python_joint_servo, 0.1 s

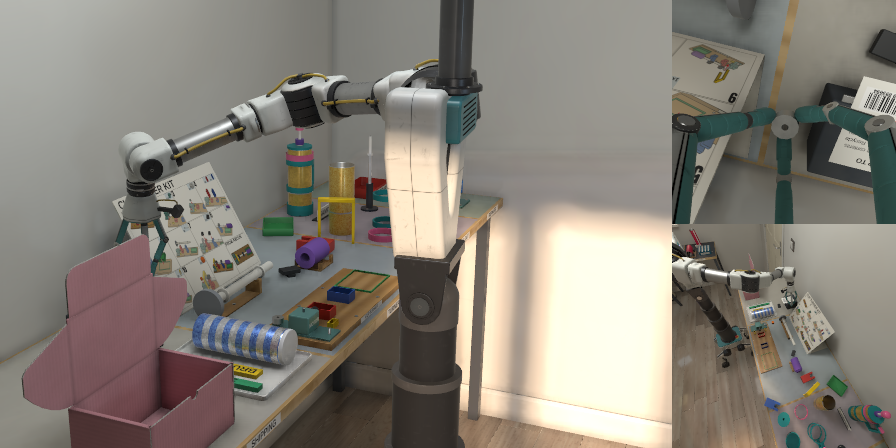R joints 82 33 -103 72 81 -71 -25, 707 -275 117, 8 -10 -99, 39 92 -6, 21, tips 0 -15 199, 15 9 199, -15 9 199. Torso joints 480. Base. Camera -334 1516 869, 30 -91 -30, -95 -32 0
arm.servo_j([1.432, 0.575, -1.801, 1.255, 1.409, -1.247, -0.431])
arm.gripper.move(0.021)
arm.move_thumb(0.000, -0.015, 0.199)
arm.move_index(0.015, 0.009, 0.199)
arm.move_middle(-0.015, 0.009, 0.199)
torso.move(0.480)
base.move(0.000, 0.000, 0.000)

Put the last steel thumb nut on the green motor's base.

arm.servo_j([1.461, 0.586, -1.788, 1.277, 1.423, -1.285, -0.431])
arm.gripper.move(0.006)
arm.move_thumb(0.000, -0.005, 0.196)
arm.move_index(0.003, 0.002, 0.195)
arm.move_middle(-0.003, 0.002, 0.195)
